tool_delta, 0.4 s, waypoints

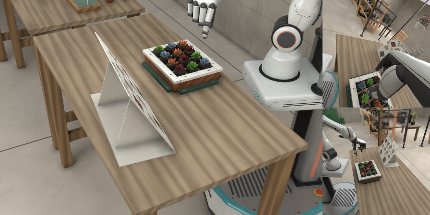R 190 688 1432, 0 100 -2, -30 -2 -95, 45, tips 21 21 176, 21 112 178, 9 62 105, -14 57 94, -30 56 85. Base. Camera 914, 1 60 80, 100 -1 0

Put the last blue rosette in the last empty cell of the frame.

done
